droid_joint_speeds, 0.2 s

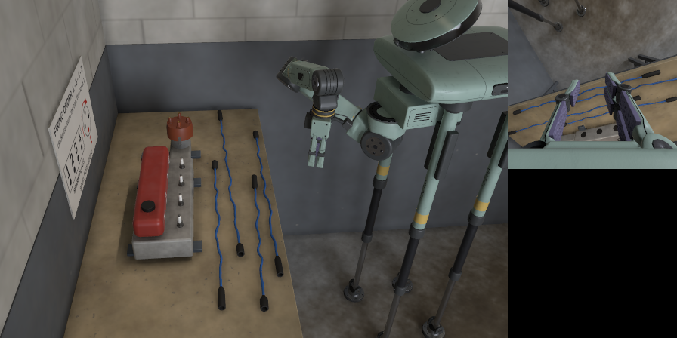R joints 50 110 -48 124 -49 110 -62, 493 91 240, 2 -2 -100, 48 87 -1, 42. Torso joints 580. Base. Camera 1009 1198 1091, -22 -77 -60, -96 27 2

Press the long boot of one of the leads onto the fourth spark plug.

[0.33, -0.13, -0.19, 0.09, -0.23, -0.09, 0.30, 0.70, 0.000, 0.000, 0.000, 0.00]
